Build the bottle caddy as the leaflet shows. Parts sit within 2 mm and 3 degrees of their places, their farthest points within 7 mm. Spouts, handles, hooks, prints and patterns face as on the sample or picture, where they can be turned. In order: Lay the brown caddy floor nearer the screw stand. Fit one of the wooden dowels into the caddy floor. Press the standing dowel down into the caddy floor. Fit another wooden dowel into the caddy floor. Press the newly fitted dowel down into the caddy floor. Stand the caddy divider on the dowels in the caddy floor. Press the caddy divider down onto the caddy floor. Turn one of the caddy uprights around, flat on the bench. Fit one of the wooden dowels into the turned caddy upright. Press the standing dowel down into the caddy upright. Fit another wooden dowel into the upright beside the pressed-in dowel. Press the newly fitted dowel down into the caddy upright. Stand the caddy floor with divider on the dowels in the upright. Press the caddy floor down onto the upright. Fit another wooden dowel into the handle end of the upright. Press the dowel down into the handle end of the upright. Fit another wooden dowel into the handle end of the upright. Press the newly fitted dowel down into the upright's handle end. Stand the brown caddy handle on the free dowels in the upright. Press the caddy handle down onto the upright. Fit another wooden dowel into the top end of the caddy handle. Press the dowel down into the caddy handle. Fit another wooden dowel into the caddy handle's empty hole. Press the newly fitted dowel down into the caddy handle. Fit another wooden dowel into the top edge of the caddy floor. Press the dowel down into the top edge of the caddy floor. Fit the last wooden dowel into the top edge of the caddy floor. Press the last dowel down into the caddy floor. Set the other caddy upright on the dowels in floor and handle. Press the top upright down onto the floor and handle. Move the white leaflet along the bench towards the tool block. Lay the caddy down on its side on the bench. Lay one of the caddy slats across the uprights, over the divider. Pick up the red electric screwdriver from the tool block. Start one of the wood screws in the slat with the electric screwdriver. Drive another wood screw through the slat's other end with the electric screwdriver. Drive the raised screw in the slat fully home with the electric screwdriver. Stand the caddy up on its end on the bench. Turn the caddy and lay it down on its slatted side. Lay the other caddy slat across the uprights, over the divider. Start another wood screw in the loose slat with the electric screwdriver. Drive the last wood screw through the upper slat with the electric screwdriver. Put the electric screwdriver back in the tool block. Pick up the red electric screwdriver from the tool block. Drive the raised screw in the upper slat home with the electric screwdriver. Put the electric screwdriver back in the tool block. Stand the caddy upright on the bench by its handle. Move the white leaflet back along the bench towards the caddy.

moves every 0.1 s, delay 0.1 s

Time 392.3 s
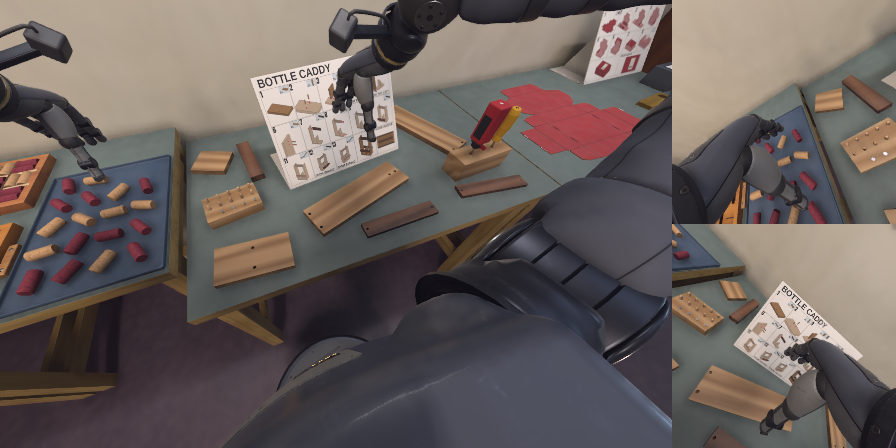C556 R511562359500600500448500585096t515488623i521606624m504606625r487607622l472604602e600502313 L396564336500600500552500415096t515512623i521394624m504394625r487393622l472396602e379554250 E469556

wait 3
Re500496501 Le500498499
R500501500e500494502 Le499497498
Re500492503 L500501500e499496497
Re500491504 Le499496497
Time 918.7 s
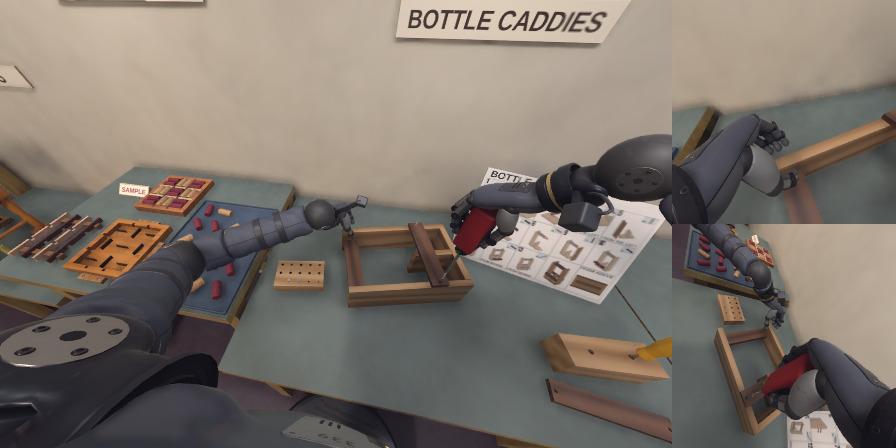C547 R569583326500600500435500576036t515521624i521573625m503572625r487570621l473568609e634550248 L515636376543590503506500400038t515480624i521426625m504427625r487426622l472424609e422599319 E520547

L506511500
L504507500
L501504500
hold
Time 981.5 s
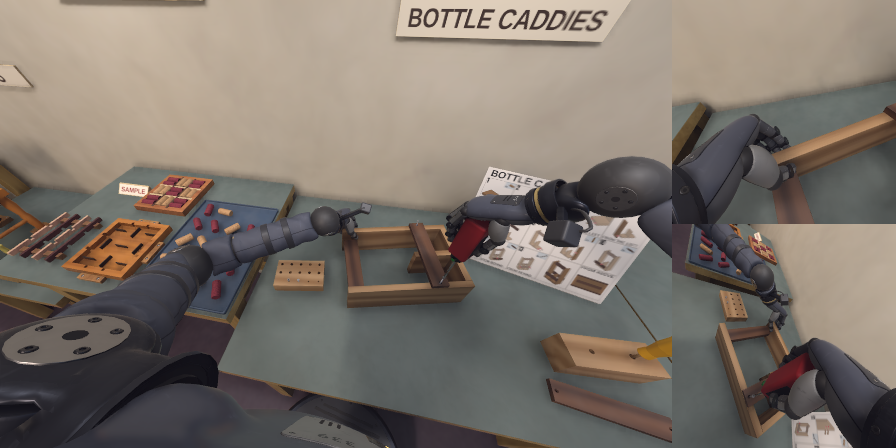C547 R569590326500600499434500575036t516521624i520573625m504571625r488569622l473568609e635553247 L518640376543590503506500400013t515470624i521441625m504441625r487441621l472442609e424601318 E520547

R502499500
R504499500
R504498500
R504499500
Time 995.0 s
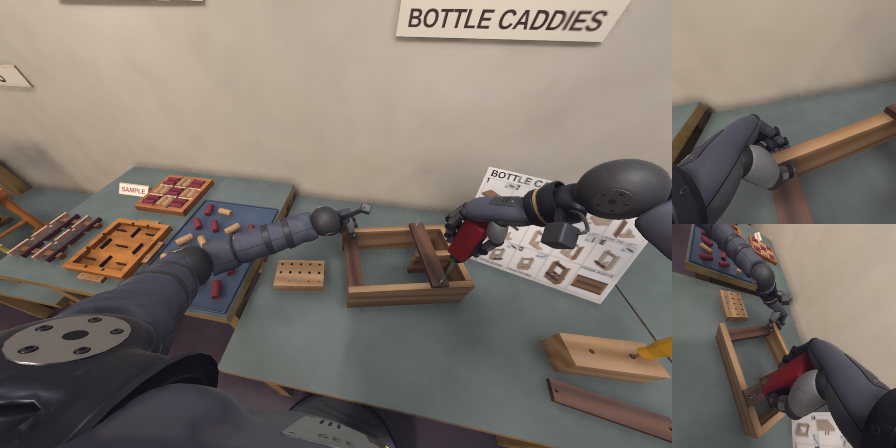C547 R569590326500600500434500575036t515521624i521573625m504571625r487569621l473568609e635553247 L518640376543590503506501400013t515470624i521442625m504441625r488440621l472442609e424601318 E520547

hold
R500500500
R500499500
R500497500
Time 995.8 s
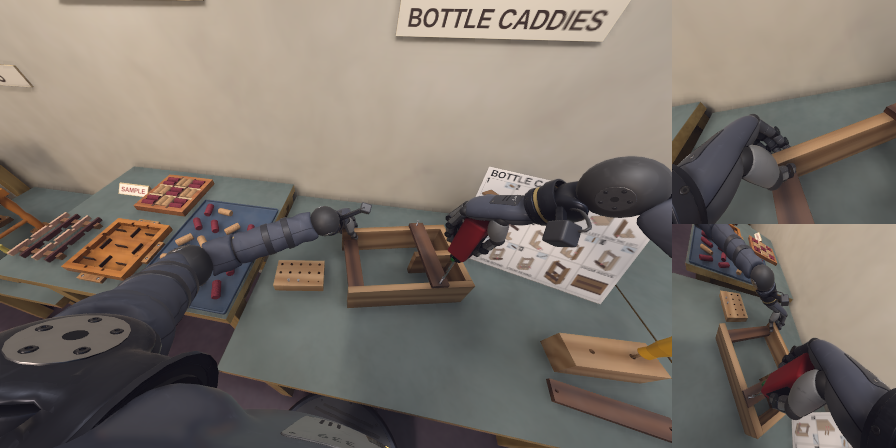C547 R568590326500600499434500575036t515521624i521573625m504571625r487569621l473568609e635553247 L518640376543590503506500400013t515470624i521442625m504441625r488440621l472442609e424601318 E520547

hold
hold
R502499500
R503499500
R504499500
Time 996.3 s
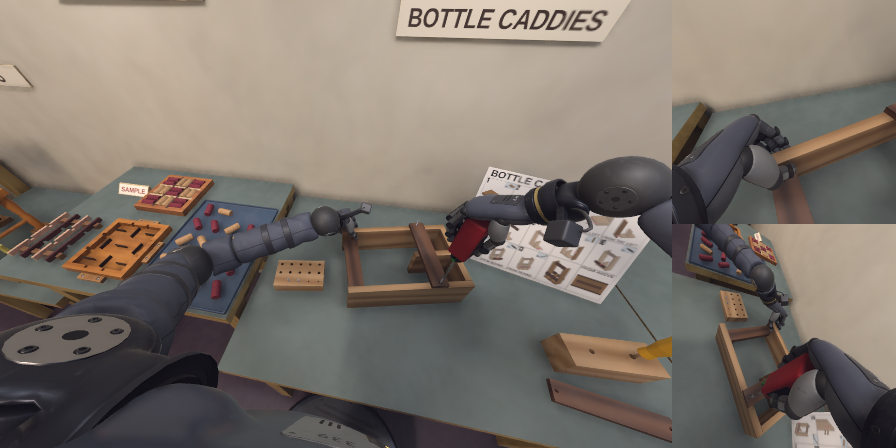C547 R569590326500600500434500575036t515521624i521573625m504571625r487569621l473568609e635553247 L518640376543590503506500400013t515470624i521442625m504441625r488440621l472442609e424601318 E520547

R504499500 Lr500502499l502501500
R504499500
R504499500
R503499500
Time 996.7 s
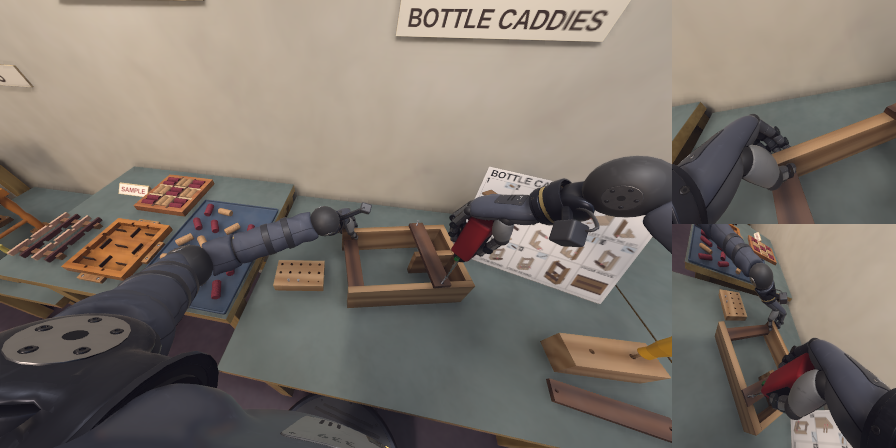C547 R571590326500600500434500575036t515521624i521573625m504571625r487569621l473568609e635553246 L518640376543590503506500400013t515470624i521442625m504441625r487441621l473441610e424601318 E520547

R503499500
R501499499
R498499499
hold
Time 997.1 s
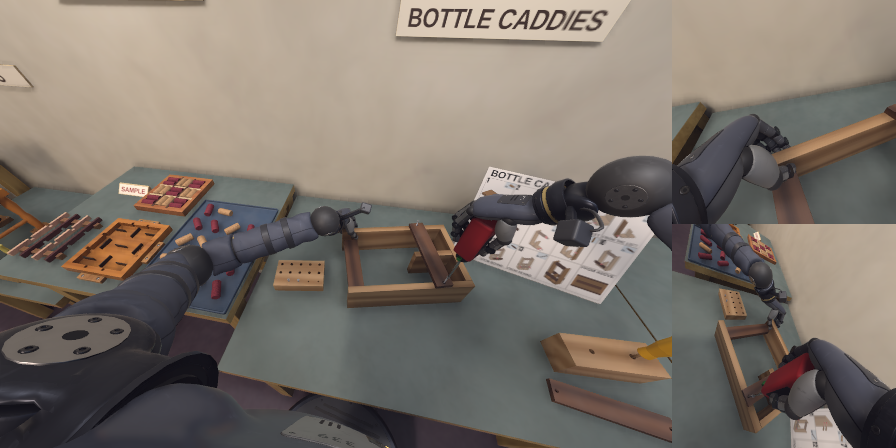C547 R571590326500600500434500575036t515521624i521573625m504571625r487569621l473568609e635553246 L518640376543590503506500400013t515470624i521442625m504441625r487441621l473441610e424601318 E520547

hold
hold
hold
hold
R499501501
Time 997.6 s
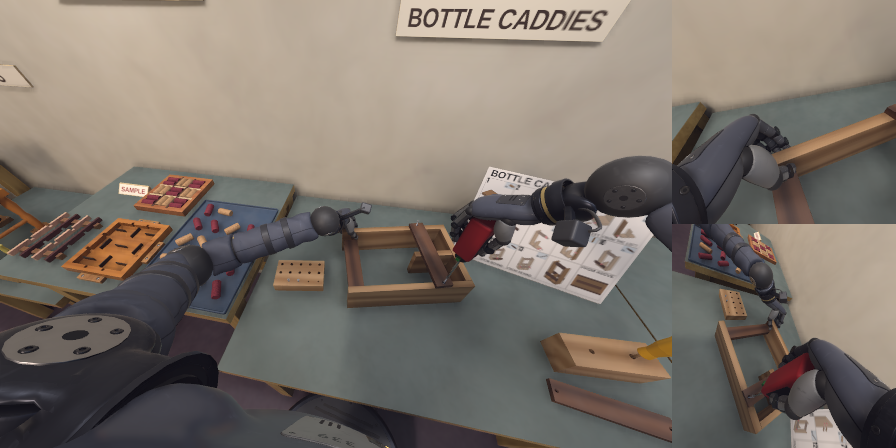C547 R571590326500600500434500575036t515521624i521573625m504571625r487569621l473568609e635553246 L518640376543590503506500400013t515470624i521442625m504441625r487441621l473442610e424601318 E520547

R498503501 Lt502484495m501503499r500501500l500502499
R497504501
R498505500
R499505500
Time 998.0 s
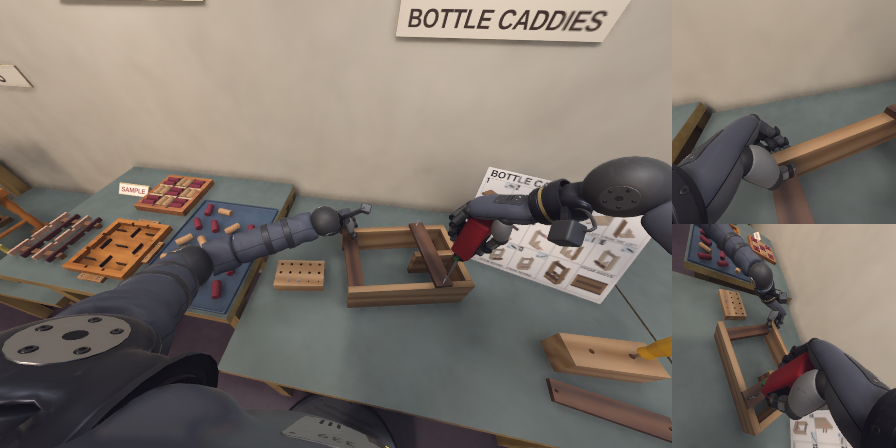C547 R570590326500600500434500575036t515521624i521573625m504571625r487569621l473568609e635553247 L518640377543590503506501400013t516470624i521442625m505441625r487440621l472442609e424601318 E520547

R500504500
hold
hold
hold
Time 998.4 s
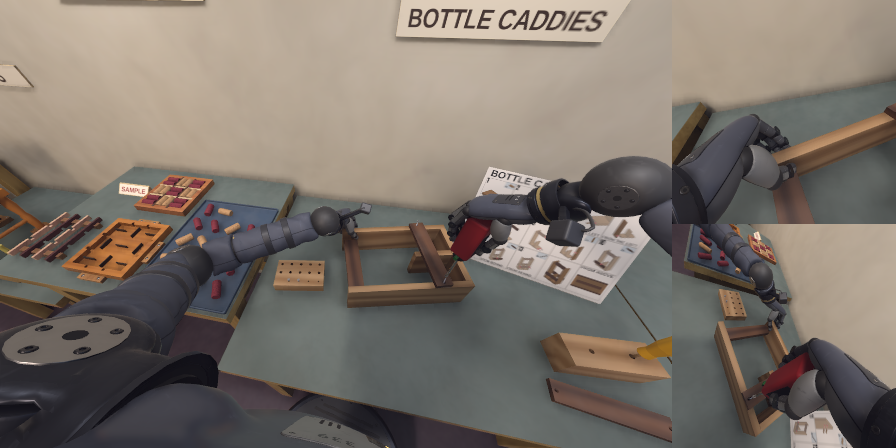C547 R570590326500600500434500575036t515521624i521573625m504571625r487569621l473568609e635553247 L518640377543590503506501400013t516470624i521442625m505441625r487440621l472442609e424601318 E520547

hold
hold
hold
hold
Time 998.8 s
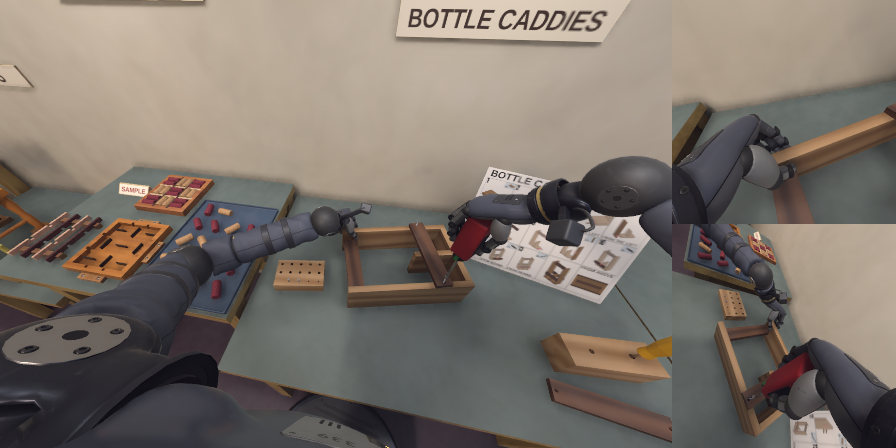C547 R570590326500600500434500575036t515521624i521573625m504571625r487569621l473568609e635553247 L518640377543590503506501400013t516470624i521442625m505441625r487440621l472442609e424601318 E520547

R501502500
R501501500
R500500500
R500499500
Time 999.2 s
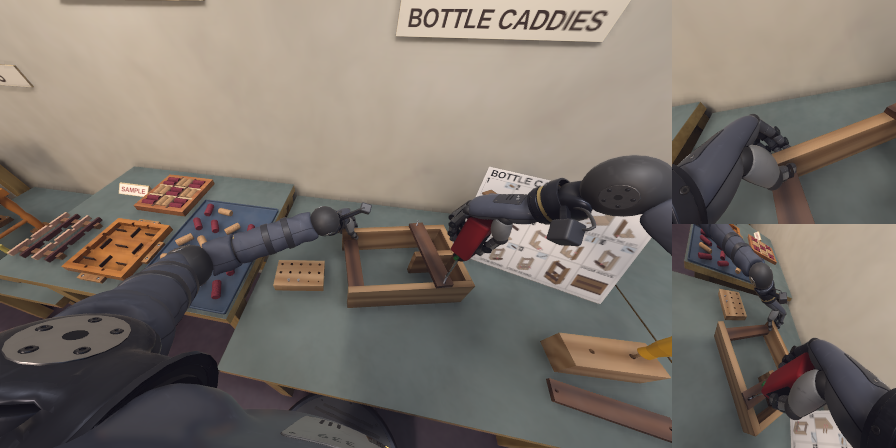C547 R570590326500600500434501575036t515521624i521573625m504571625r487569621l473568609e635553247 L518640376543590503506501400013t516470624i521442625m505441625r487440621l472442609e424601318 E520547

R500498500
Rt503535488r501494498
hold
hold
